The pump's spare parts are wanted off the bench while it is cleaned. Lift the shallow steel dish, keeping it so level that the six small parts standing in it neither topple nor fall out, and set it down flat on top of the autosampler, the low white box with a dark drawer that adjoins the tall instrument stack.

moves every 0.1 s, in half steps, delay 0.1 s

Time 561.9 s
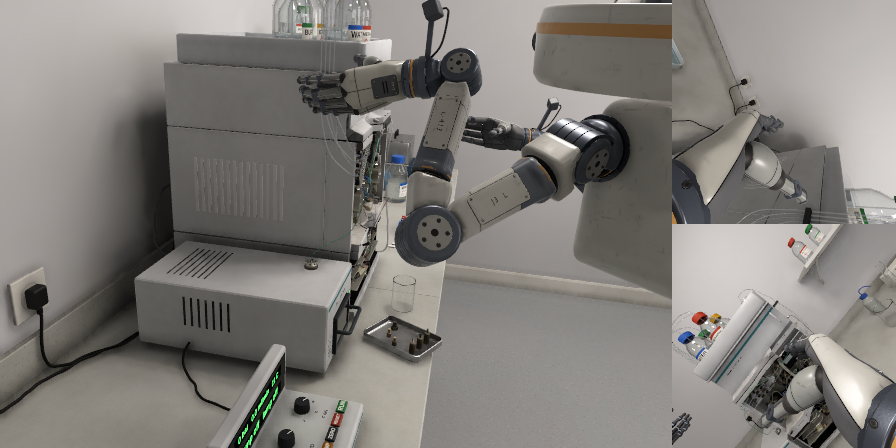C520 R588559598419491442442490581096t515488623i521606624m504606625r487607622l472604602e669596552 L498522495443496582578466552096t515512623i521394624m504394625r487393622l472396602e534573436

hold
Lt500501499i500498499
Lt500508497i500491496m500495498r500498499
Lt499515492i500484491m500490494r500492495l499495497
Lt501520487i500478485m500481487r500485490l499489492
Lt502518486m500481486r500482488l498482484
Lt499510491i500489489r500488491l499486487
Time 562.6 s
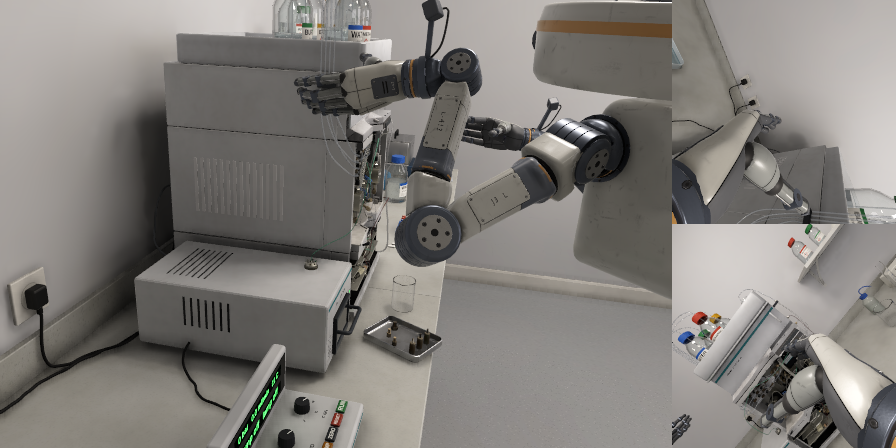C520 R588559598419491442442490581096t515488623i521606624m504606625r487607622l472604602e669596552 L498522495443496582578466552096t515525617i521381618m504384620r487386617l471391599e534573436

Lt499506495m500493494r500492494
Lt499502497r500494495l499496495
Lt500499500i500501500m500500499r500497497
L499506502498500499500t500499500i500501501m500501501
L495516503495500496500i500501501r500501501l500499499
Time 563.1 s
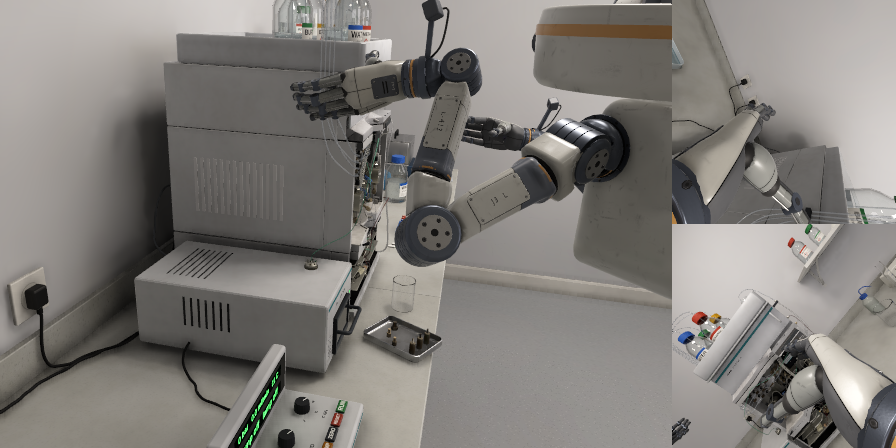C520 R588559598419491442442490581096t515488623i521606624m504606625r487607622l472604602e669596552 L498522495443496582578466552096t515536607i521371607m504370608r487370606l470378587e534573436

L491534505491502493500t500498501i500501501
L485552509484502488500t500493505i500504503m500502501r500502502l501500500
L483570512479502481500t500497502i500502501m500501500
L483582512476504478500t500492506i500505503m500503501r500503502l501502502e514516488
L487588513473504479500t500501499i500501500m500500501
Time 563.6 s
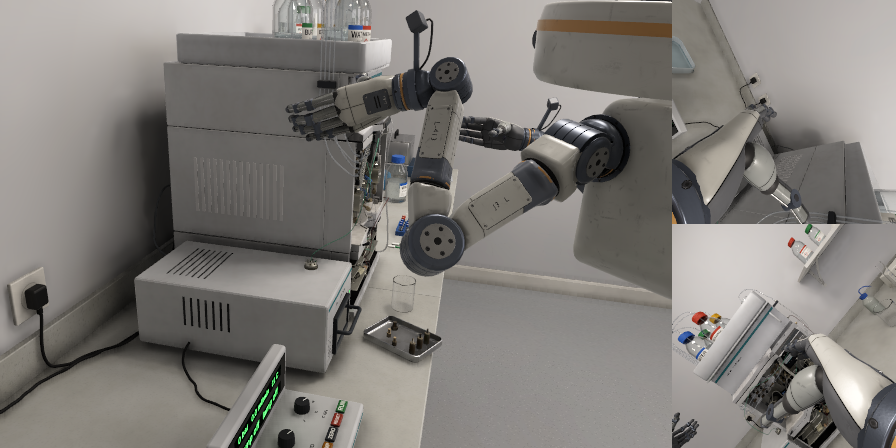C520 R588559598419491441442490581096t515488623i521606624m504606625r487607622l472604602e669596552 L496534497444510582575464555096t515531610i521374610m504372610r487372607l470377587e536577436

L493590512472502478500t500494504i500505503m500502501r500502502l500502502
L498588512472504478500t500503499i500500501m500503503
L504588511469504478500t500498501m500501500r500502502l500501502e506500487
L514588508471504479500t500491505i500504502m500503502l501501501e506496487
L521590509471506479500t500500501i500499500m500499500r500503502l501502502e506500489
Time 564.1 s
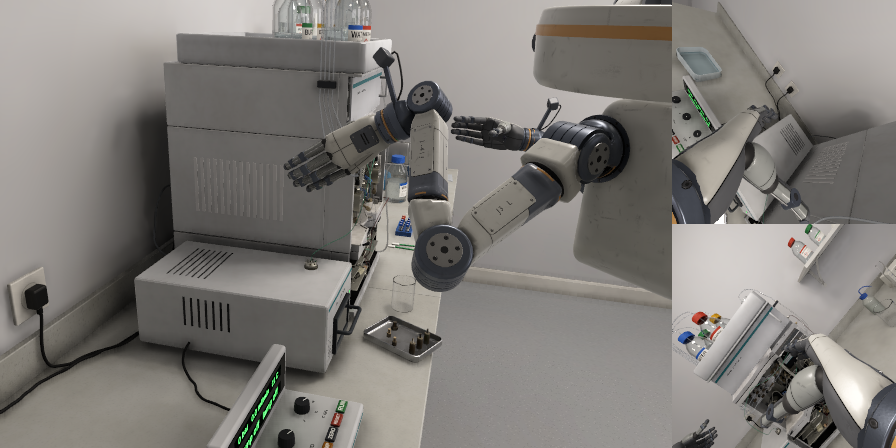C520 R588559598419491441442490581096t515488623i521606624m504606625r487607622l472604602e669596552 L495560500453542577570465562096t515529612i521376612m504375612r487375610l470380589e540580433

L528592510471506479500t500496503i500503502m500502501e505502491
L537590509471506482500t500506498i500501502m500503504r500503502l500500501
L544590509473508483500t500501500
L547588509474510484500i501500500m500499500r500502502l500501501
L551586510477510487500t500491504i500505503m500502500
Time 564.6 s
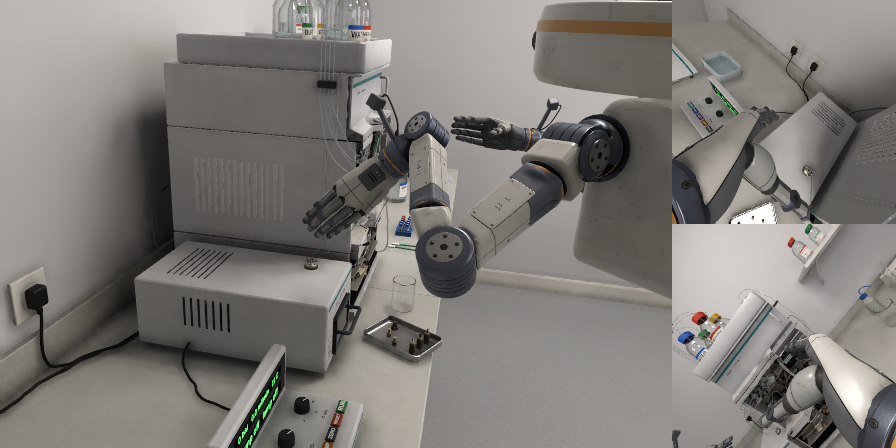C520 R588559598419491441442490581096t515488623i521606624m504606625r487607622l472604602e669596552 L504586502468569564568470567096t515527615i521380615m504378615r488379612l472383592e541581431

L555586511477510487500t500498501i500503502m500504503r500502502l500502502e502508507
L558586513476510488500t500497501m500503501
L557582515478510490500t500488504i500507502m500505502r500502501
L557582518478510490500t500501500i500499500m500501500
L558584521476508491500t500495502i500503501m500502501e502522540
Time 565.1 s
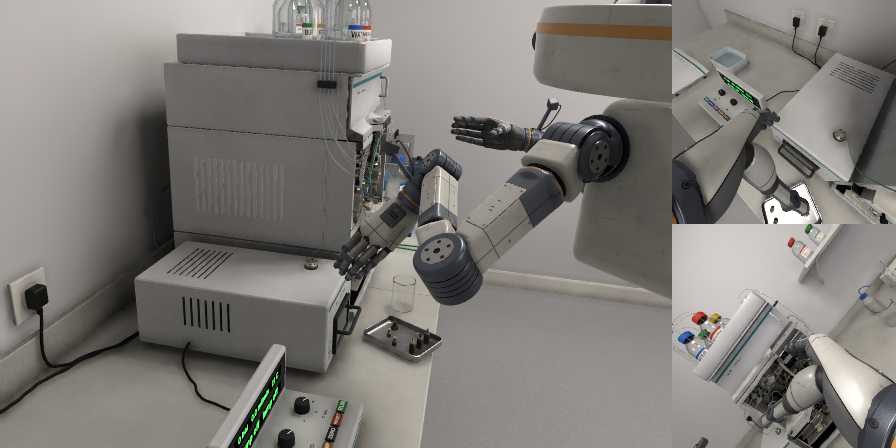C520 R588559598419491441442490581096t515488623i521606624m504606625r487607622l472604602e669596552 L522613505483586548572477566096t515517619i521386618m504382617r488381615l472385594e543587436

L557578525478506492500t500508497i500497499m500500501e478496549
L550570524478506492500t500496502i500502501e465480557
L541566522476504491500t500505498i500496498m500498499e469482565
L540568527475502490500t500495502i500501501m500501500e475486580
L538566533473500492500t500505498i500498500m500500501e487494590
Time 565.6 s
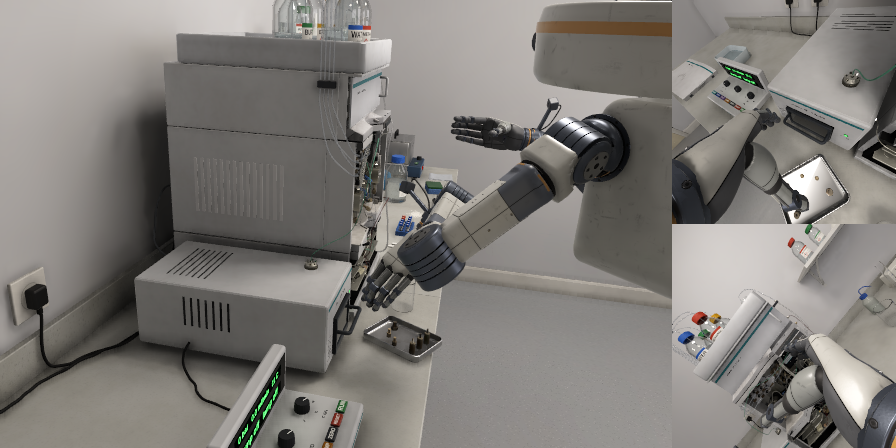C520 R588559598419491442442490581096t515488623i521606624m504606625r487607622l472604602e669596552 L534631510490595531574486566096t515519619i521385618m504382618r488382615l472385594e538585449

L530562537471498492500e501500595
L523558539468496492500i500499500e514504598
L517546534474496494500e520506580
L508532525480496497500e521506557
L503516512e512502530
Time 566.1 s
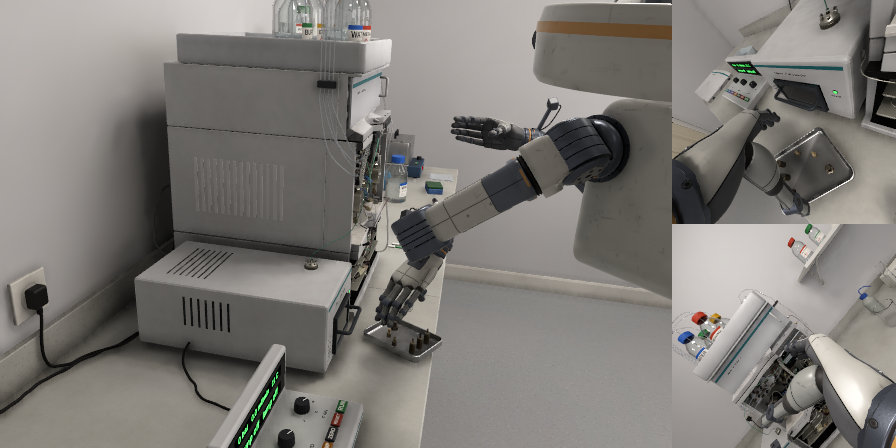C520 R588559598419491442442490581096t515488623i521606624m504606625r487607622l472604602e669596552 L542647519496600504572500570096t515523617i521383618m504382619r488382615l472385594e539585474

hold
L502500501500500500500
L500500500
hold
L500506500
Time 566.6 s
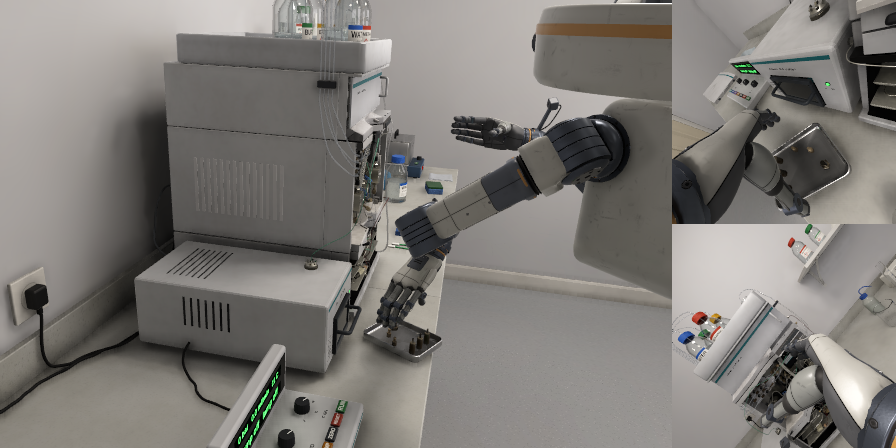C520 R588559598419491441442490581096t515488623i521606624m504606625r487607622l472604602e669596552 L543649521497600499571503570096t515523617i521383618m504382619r488382615l472385594e541586478

L503516500
L506530499500502500500
L507546501500504500500
L509550502500504500500
L509544502
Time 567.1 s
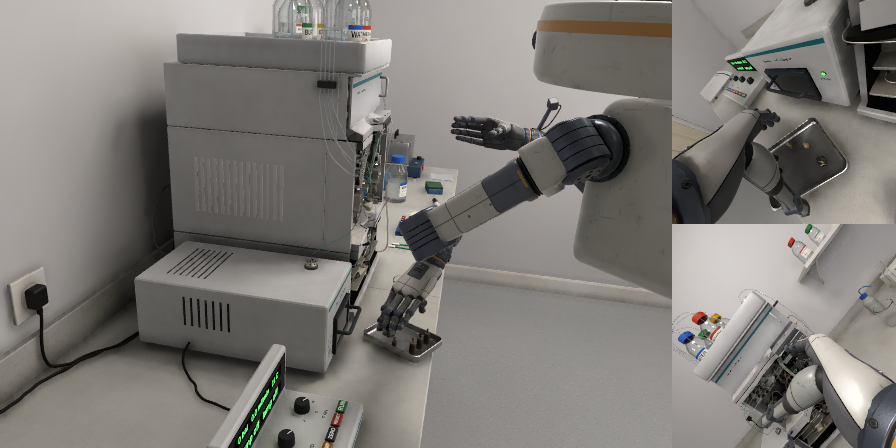C520 R588559598419491441442490581096t515488623i521606624m504606625r487607622l472604602e669596552 L543656521497600500572503570096t515523617i521383618m504382619r488382615l472385594e543588478

L506534502500502500500
L506528502
L505524504
L503520502
L503514502
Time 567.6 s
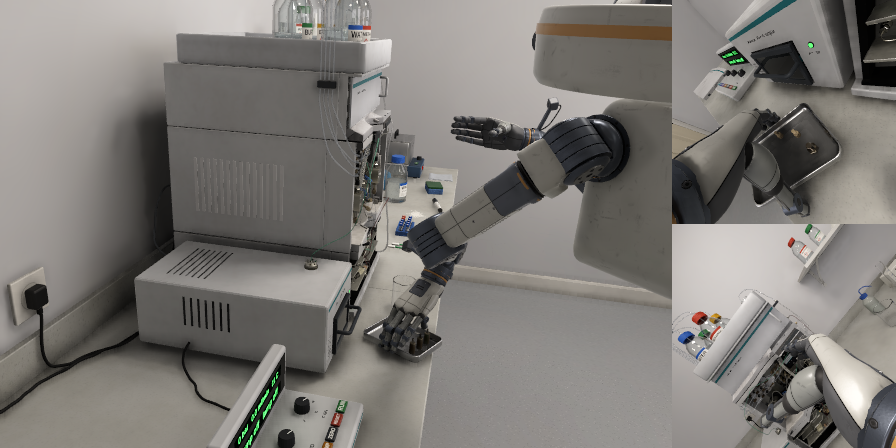C520 R588559598419491441442490581096t515488623i521606624m504606625r487607622l472604602e669596552 L545665522497600499573503569096t515523617i521382618m504382619r488382615l472385594e547592480

Li500501500
Li500502500
hold
hold
hold
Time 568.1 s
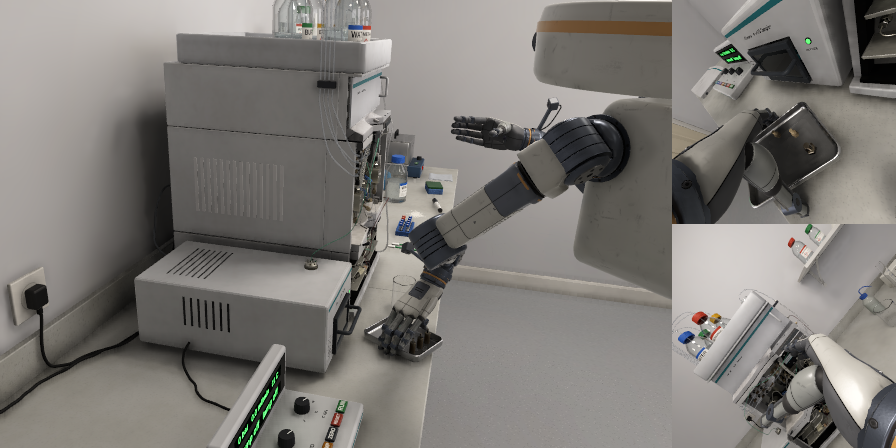C520 R588559598419491441442490581096t515488623i521606624m504606625r487607622l472604602e669596552 L545666522497600500573502569096t514524617i521383617m504382619r488382615l472385594e547592480

Lt501497502i500503503m500506504r500505503l500505504
Lt501495502
Li500502501
Lt501495502i500499498m500508503r500504503l500505503
Li500498498m500509504r500504503l500505503
Lr500504503l500505503
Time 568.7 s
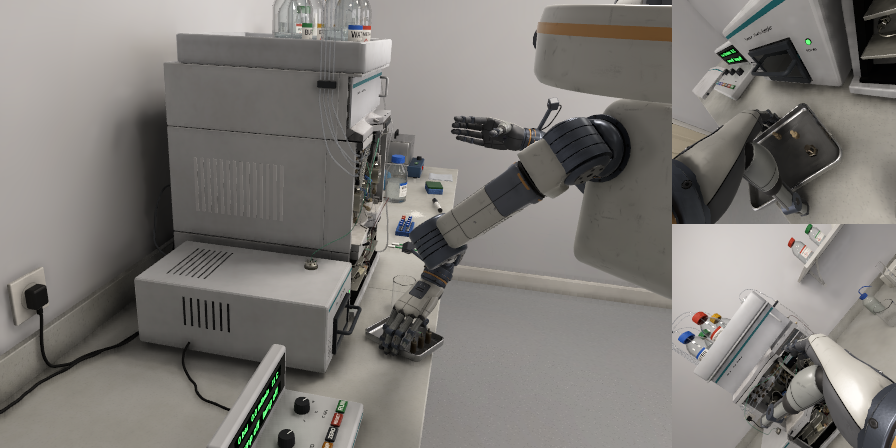C520 R588559598419491441442490581096t515488623i521606624m504606625r487607622l472604602e669596552 L545666522497600500573503568096t514522617i521385619m504383621r488387618l472391599e548592481

Lt501500500i500498499m500509504r500505502l500504503
Lm500510504r500501500
Lm500511504
Lm500511503
Lm500512503l500501501
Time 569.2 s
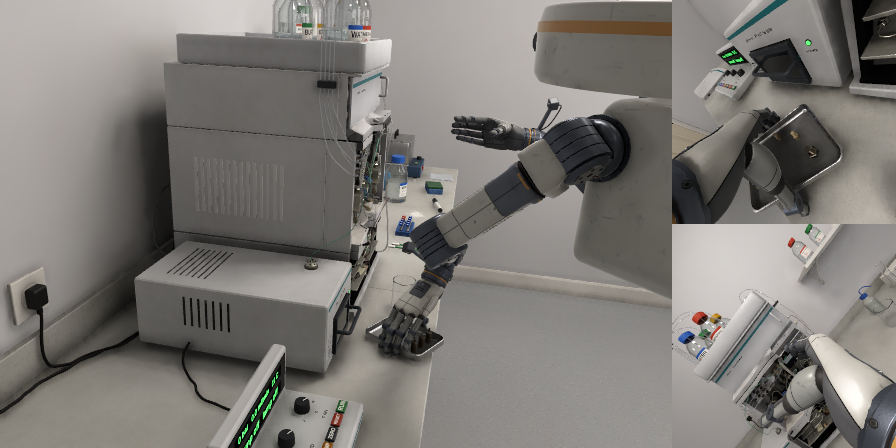C520 R588559598419491441442490581096t515488623i521606624m504606625r487607622l472604602e669596552 L545666522496600499573504568096t515523617i521382616m504384623r488391620l472397603e548592481

hold
Lm500511503
Lt500491503i500502501m500507501l500496497
Lt501477507i500509504m500511502r500502501
Lt501463507i499516505m500515502r500504501
Lt501460506i499517505m500516503r500505501
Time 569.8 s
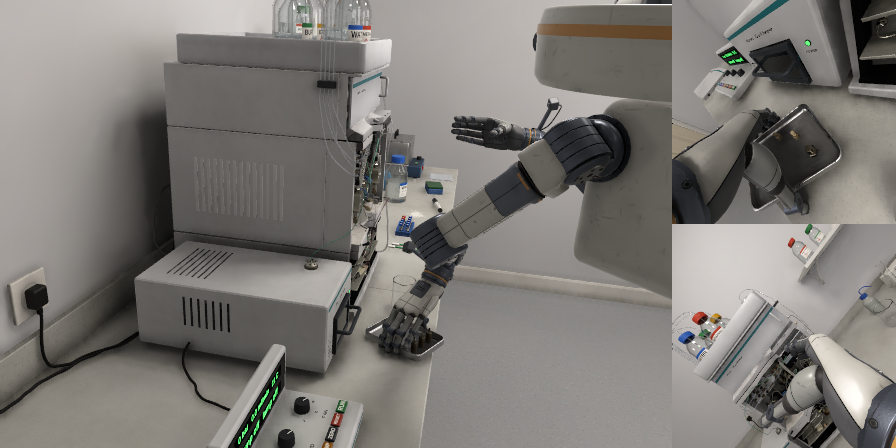C520 R588559598419491441442490581096t515488623i521606624m504606625r487607622l472604602e669596552 L546666522496600500573503568096t514520618i521384618m504386622r488390620l472397603e548592481

Lt502462505r500504501
Lt502465503i500511503m500512502r500498500l499497498
Lt502465503r500499500
Ll500498499
Lt502465503r500505501
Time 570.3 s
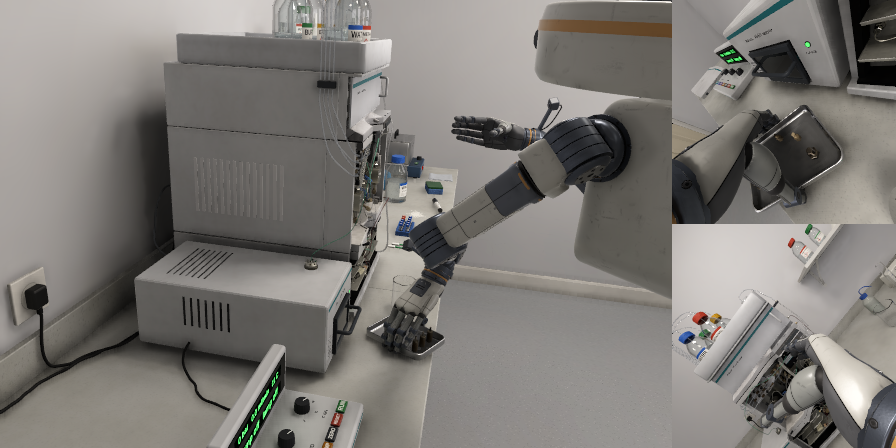C520 R588559598419491441442490581096t515488623i521606624m504606625r487607622l472604602e669596552 L546665523497600501573501568096t514512621i521391620m504392623r488392621l472397603e547592481

L501516493
L501514493
hold
L498512493t501465502i500513504m500513503r500503501
L498510493
L498504493
L498498493i500516504r500506502
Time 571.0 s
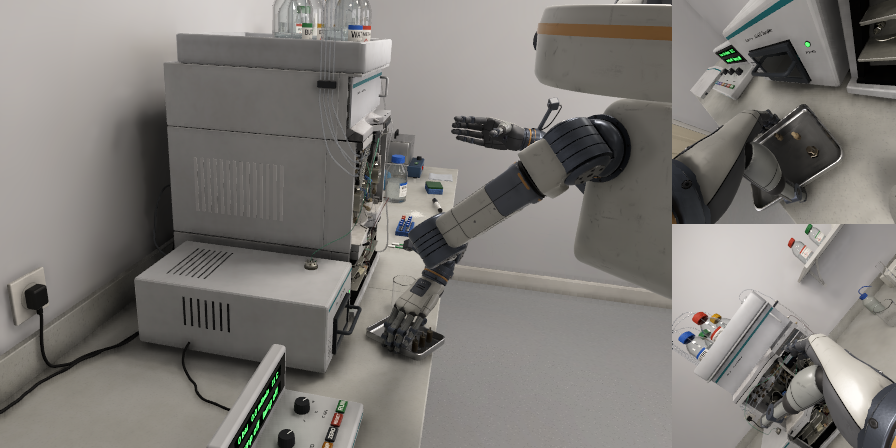C520 R588559598419491441442490581096t515488623i521606624m504606625r487607622l472604602e669596552 L546665523498600501573501568096t515510623i521389620m504391623r488391620l472395602e547592480

L497486495
L500474497t498469501i500518505m501517502
L500472500i500519505r501509502
L498480499
L499490502t496470501i500520505
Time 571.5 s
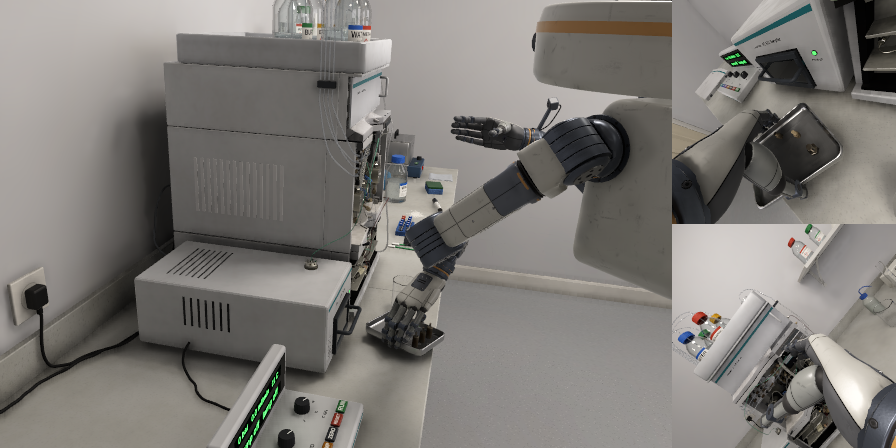C520 R588559598419491441442490581096t515488623i521606624m504606625r487607622l472604602e669596552 L546660522497600500573503568096t517508624i521387619m504389624r487390620l472395602e545591479

hold
hold
hold
L505492497500504500500t495470501r501508502e493492499
L511484493500508500500
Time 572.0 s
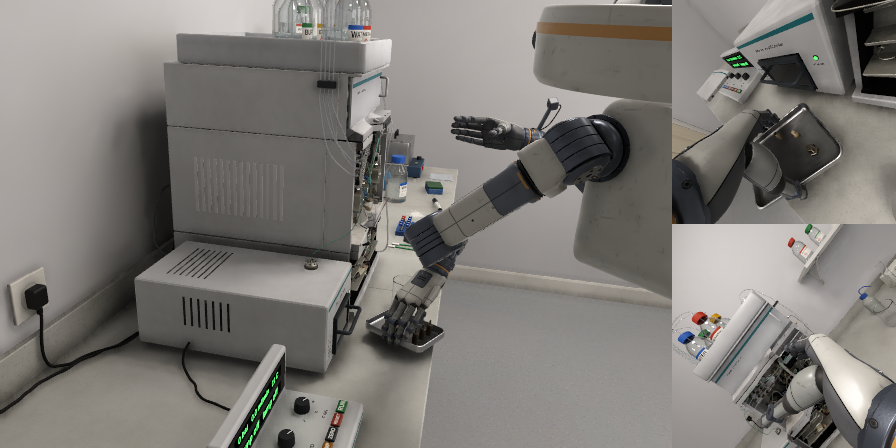C520 R588559598419491441442490581096t515488623i521606624m504606625r487607622l472604602e669596552 L546660522497600499573503569096t516508623i521388619m504389624r488390620l472395602e546590480

L513468487500516500500
L515452481500522500500
L508436478500530500500e462466474
L494424475498534499500e449444477
L481422472498536499500e448436469
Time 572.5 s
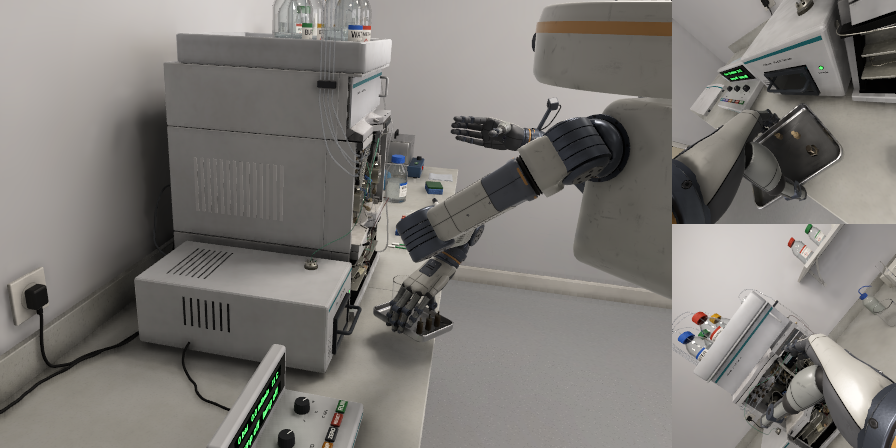C520 R588559598419491441442490581096t515488623i521606624m504606625r487607622l472604602e669596552 L549649518496600501584503554096t515509623i521388619m504389624r488390620l472395602e539585475

L473424470498536499500e455438454
L464430471500536500500e462440442
L454434474500536500500e467438433
L447440473498536499500e476436424
L441446471499536502500e486436412
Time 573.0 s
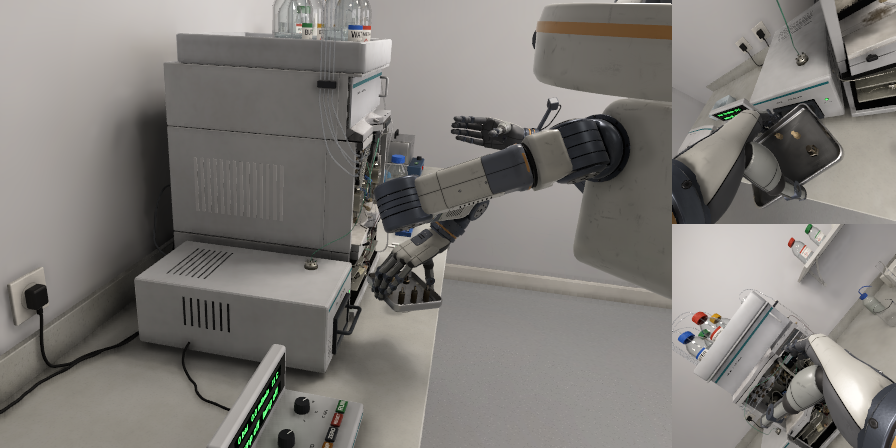C520 R588559598419491441442490581096t515488623i521606624m504606625r487607622l472604602e669596552 L540629510497600501597502522096t515509623i521388619m504389624r488390620l472395602e528568461

L436454472499536502500e497436405
L430462475500534500500
L423468477500536500500
L419474479499536502500t495471501i500520505m501516502
L413480481499530502500
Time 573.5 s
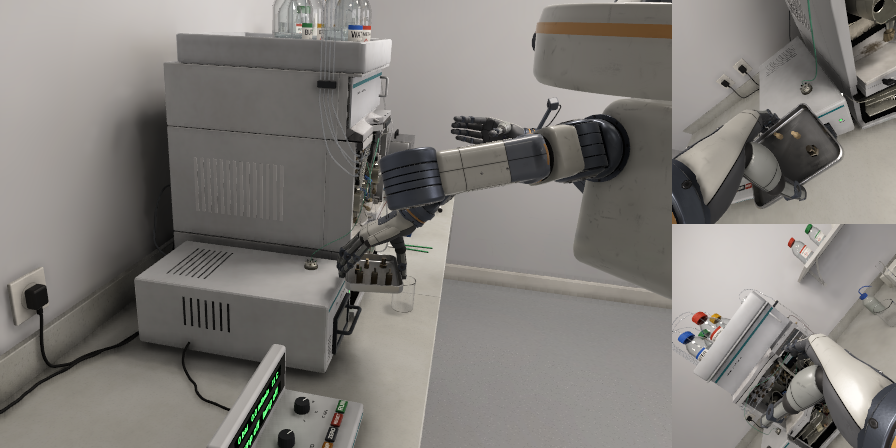C520 R588559598419491441442490581096t515488623i521606624m504606625r487607622l472604602e669596552 L522618503498600502599502488096t515509623i521388619m504389624r488390620l472395602e528551436

L408484487502522501500
L406488496502512501500
L403492502
L403496512t498471501r500509503
L403498519
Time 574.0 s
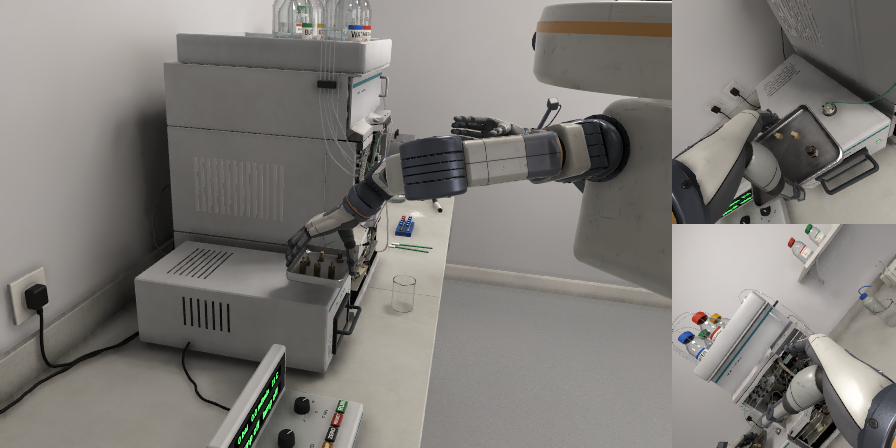C520 R588559598419491441442490581096t515488623i521606624m504606625r487607622l472604602e669596552 L497614501498600502596502471096t513509623i521388619m505389624r488390620l472395602e532546427

L406498525
L407502530t499471501i500521505m500516502r500511503
L410506538
L418512545500500500500
L430518552e485520586
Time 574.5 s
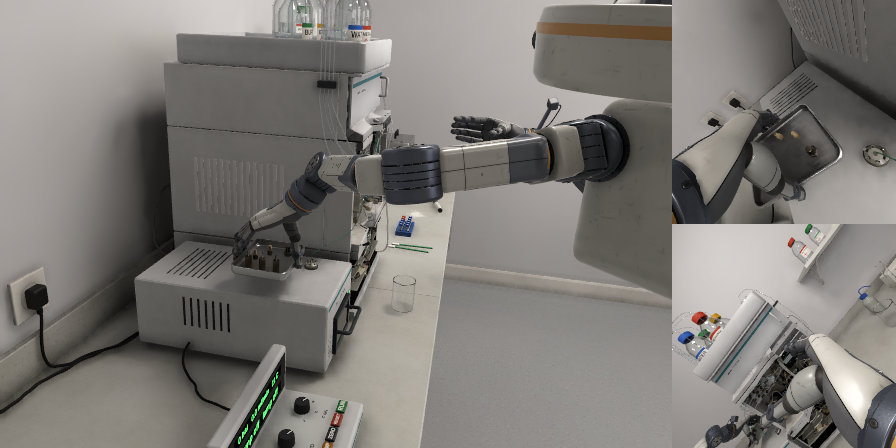C520 R588559598419491442442490581096t515488623i521606624m504606625r487607622l472604602e669596552 L470615508498600502596502471096t514508623i521388619m504389624r488390620l472395602e527551440

L450524552
L468530549
L487534538
L496530525
L499522514t499472501r500511503
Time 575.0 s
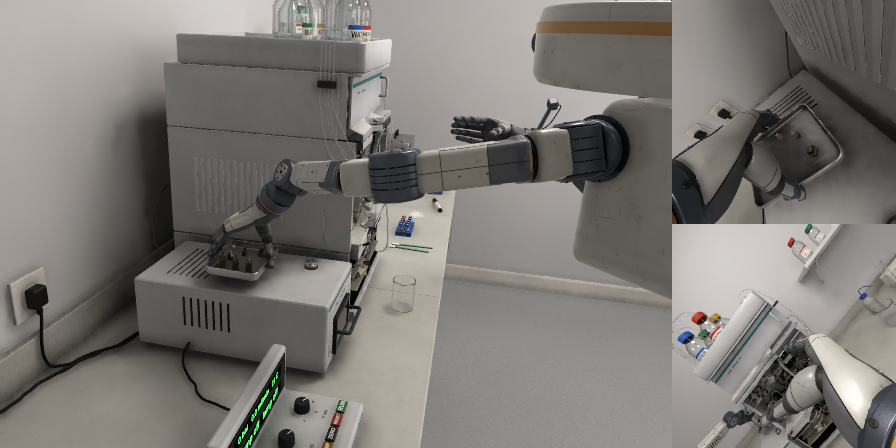C520 R588559598419491442442490581096t515488623i521606624m504606625r487607622l472604602e669596552 L458621520499600503596502471096t514509623i521388619m504389624r488390620l472395602e525557460

L501518508
L502514504
hold
hold
L500502500
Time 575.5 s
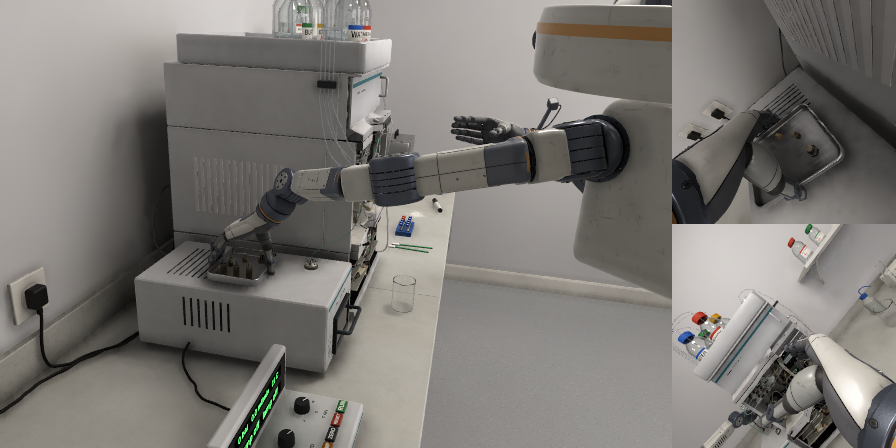C520 R588559598419491441442490581096t515488623i521606624m504606625r487607622l472604602e669596552 L457626522498600503596502471096t515509623i521388619m504389624r488390621l472395602e525560464

hold
L500504500t498479503i500516505m500512502r500508502
Lt499493501i500505502m500504501r500503501
Lt500501500i500499499m500499499r500499499l500499499
Lt500502500i500496497m500496498r500496498l500496497
Lt500504499i500495496m500495496r500495497
Lt500514494i500486490m500492494r500494495l500490493
Lt502517491r500494496
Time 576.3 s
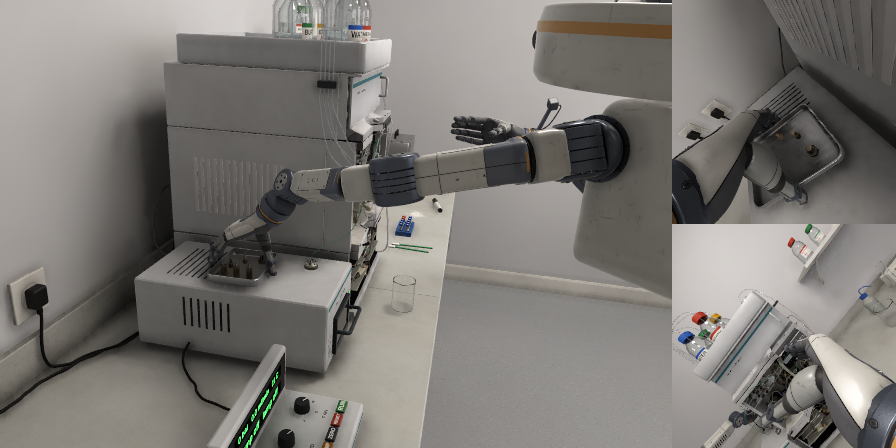C520 R588559598419491441442490581096t515488623i521606624m504606625r487607622l472604602e669596552 L458626522499600503596502471096t515513623i521385617m504386622r488387619l473395601e525560464

Lt502516490i500494497m500498499r500496497l499493495
Lt499503497i500503503r500499499l499497497
L500498500t499496501i500508506m500502501
Lt499495503i500509507
Lt500497502m500501500
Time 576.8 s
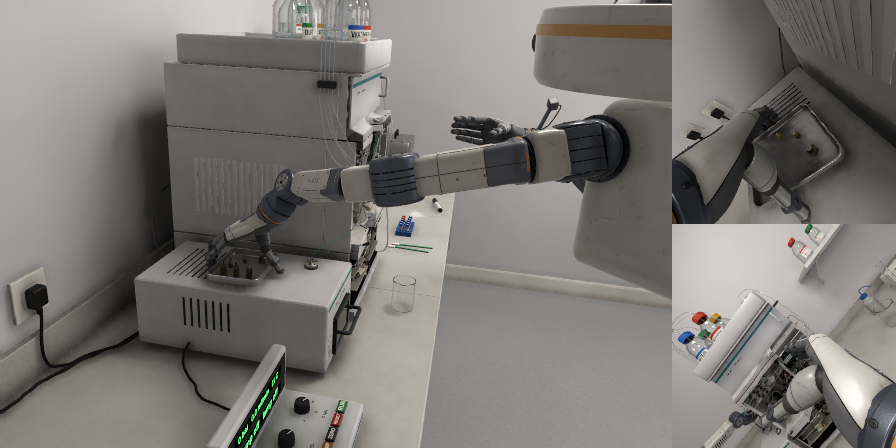C520 R588559598419491441442490581096t515488623i521606624m504606625r487607622l472604602e669596552 L458626522498600503596503471096t515526615i521379614m504382618r488382615l473388597e525560464

hold
Lt500499500
L500498500
L500488500
L502474497
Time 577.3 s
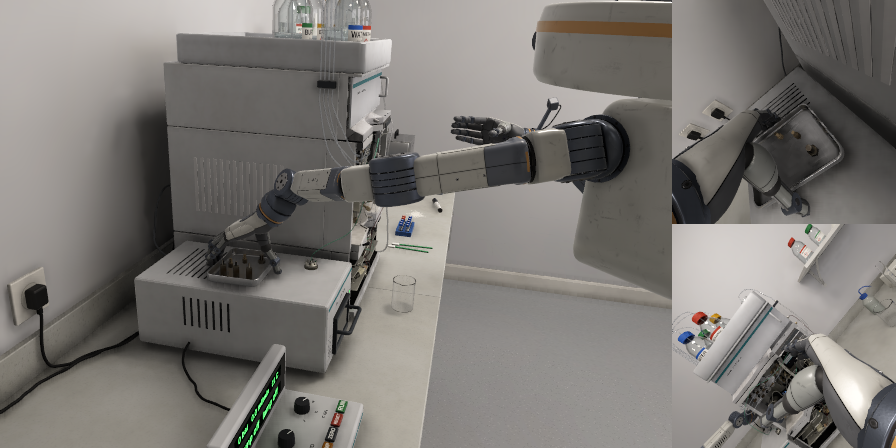C520 R588559598419491441442490581096t515488623i521606624m504606625r487607622l472604602e669596552 L458626522498600503596503471096t515523617i521384618m504382618r488382615l473388597e525560464

L512456489
L522442479502500501500
L528444468512500507500
L532452464523500513500
L534462461527500517500
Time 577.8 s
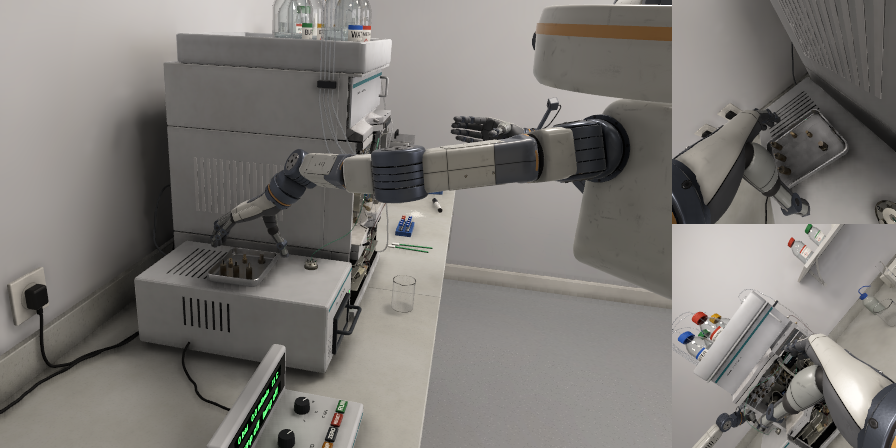C520 R588559598419491441442490581096t515488623i521606624m504606625r487607622l472604602e669596552 L462613517494599508596508472096t515523617i521384618m504382618r488382615l473388597e525554451

L536466462531502519500
L536470465532502518500
L539472464530502517500
L537476463530500517500
L537476463532500518500
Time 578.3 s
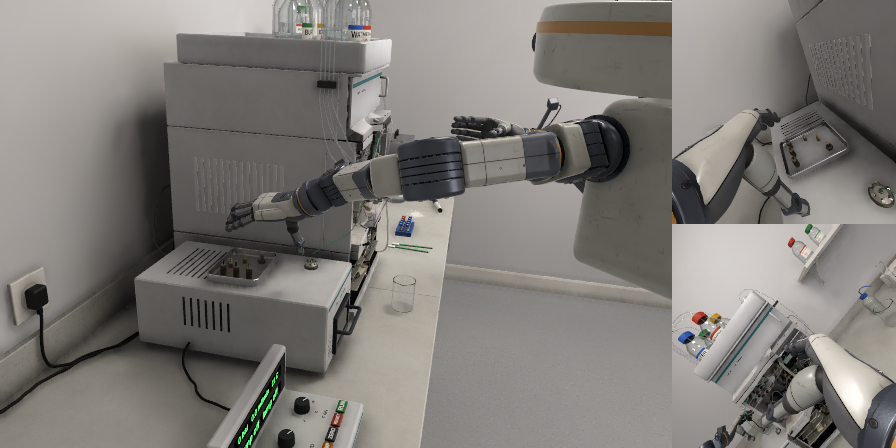C520 R588559598419491441442490581096t515488623i521606624m504606625r487607622l472604602e669596552 L472603506475589538591535479096t515523616i521384618m504382618r488382615l473388597e533544424

L537478463532502518500
L536478462530502517500
L536478462532502518500
L535478466532500518500
L528482474524502514500
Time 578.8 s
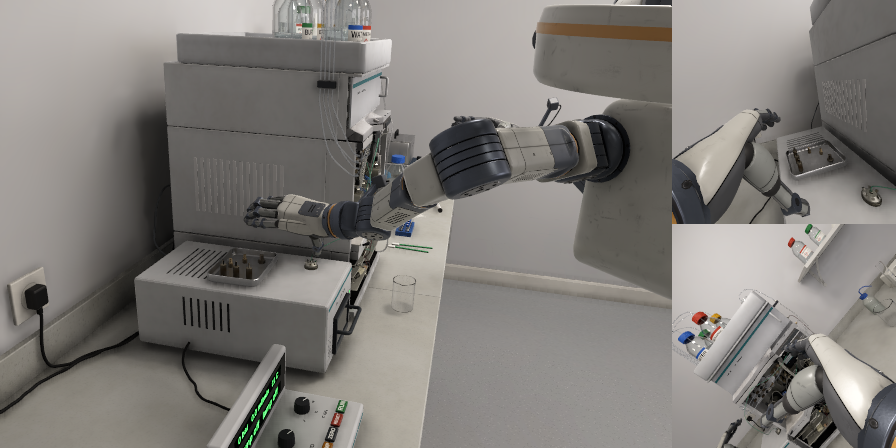C520 R588559598419491441442490581096t515488623i521606624m504606625r487607622l472604602e669596552 L481597497462571560584553490096t515523616i521384618m504382618r488382615l473388597e541540414

L519486482515502510500
L509492492509500505500
L504498498
hold
hold
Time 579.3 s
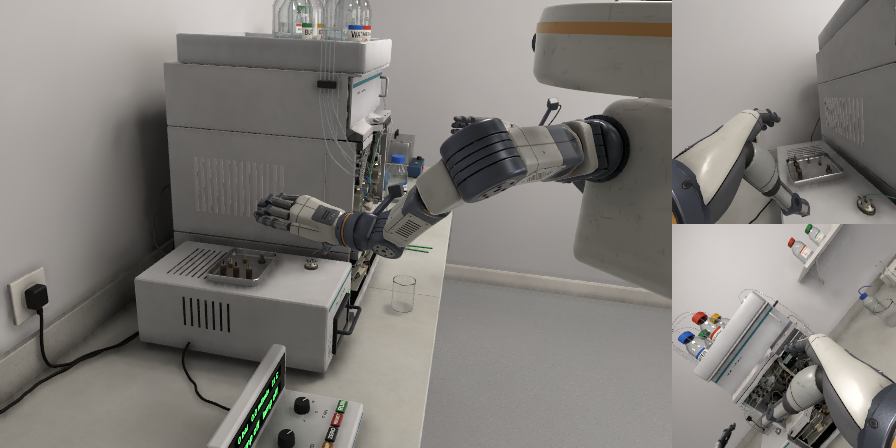C520 R588559598419491441442490581096t515488623i521606624m504606625r487607622l472604602e669596552 L484594494458561567580559496096t515523616i521384618m504382618r488382615l473388596e544539411

hold
hold
hold
hold
hold
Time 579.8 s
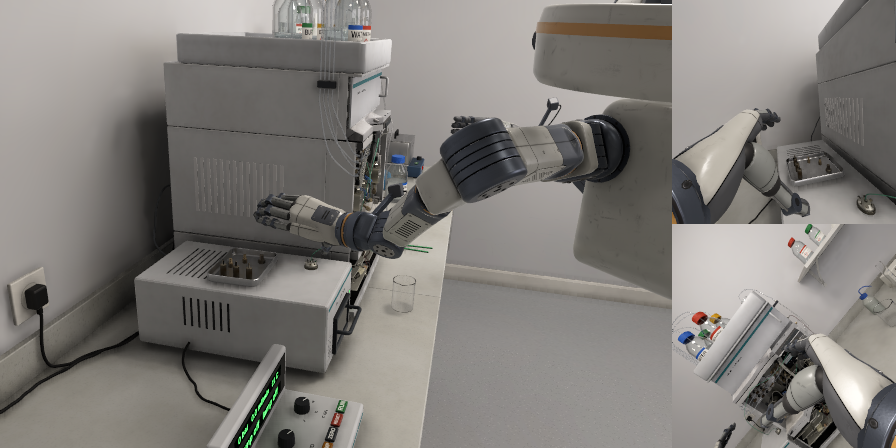C520 R588559598419491441442490581096t515488623i521606624m504606625r487607622l472604602e669596552 L484594494458561567581559496096t515523616i521384618m504382618r488382615l473388596e544539411

hold
hold
hold
hold
hold
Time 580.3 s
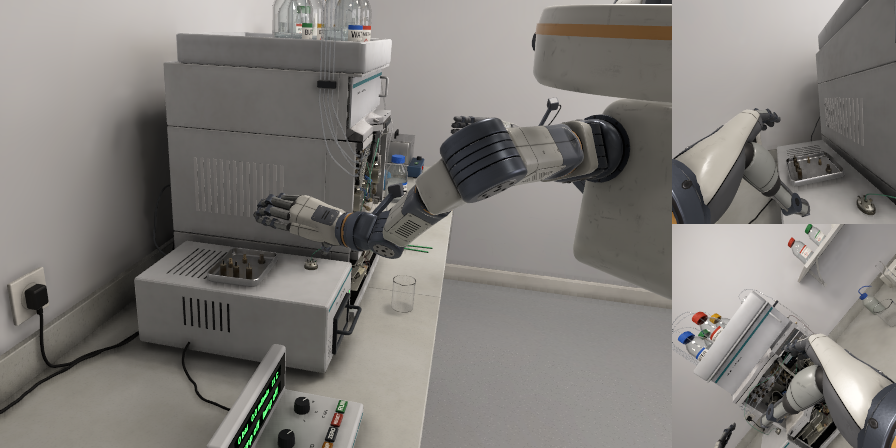C520 R588559598419491441442490581096t515488623i521606624m504606625r487607622l472604602e669596552 L484594494458561567581559496096t515523616i521384618m504382618r488382615l473387596e544539411

done
